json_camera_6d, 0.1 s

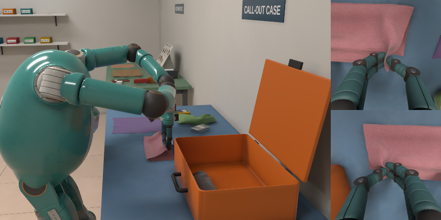R 11 145 1567, 1 96 26, -19 -26 95, 0, tips 0 -4 146, 12 7 148, -12 8 148. L 9 101 1730, 2 96 27, -8 -27 96, 0, tips 0 9 147, 12 -8 148, -12 -8 148. Base. Camera 1419, -1 -96 -27
{"right": {"position": [0.011, 0.145, 1.567], "rotation": [-0.981, 0.059, -0.184, -0.193, -0.256, 0.947], "gripper": 0.000, "thumb": [0.000, -0.004, 0.146], "index": [0.012, 0.007, 0.148], "middle": [-0.012, 0.008, 0.148]}, "left": {"position": [0.009, 0.101, 1.730], "rotation": [-0.996, 0.038, -0.075, -0.082, -0.269, 0.959], "gripper": 0.000, "thumb": [0.000, 0.009, 0.147], "index": [0.012, -0.008, 0.148], "middle": [-0.012, -0.008, 0.148]}, "base": [0.000, 0.000, 0.000]}

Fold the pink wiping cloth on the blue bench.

{"right": {"position": [0.011, 0.145, 1.566], "rotation": [-0.981, 0.060, -0.185, -0.194, -0.254, 0.948], "gripper": 0.000, "thumb": [0.000, 0.019, 0.132], "index": [0.012, -0.014, 0.138], "middle": [-0.012, -0.012, 0.138]}, "left": {"position": [0.009, 0.101, 1.731], "rotation": [-0.996, 0.038, -0.076, -0.083, -0.272, 0.959], "gripper": 0.000, "thumb": [0.000, -0.016, 0.133], "index": [0.012, 0.013, 0.137], "middle": [-0.012, 0.013, 0.138]}, "base": [0.000, 0.000, 0.000]}
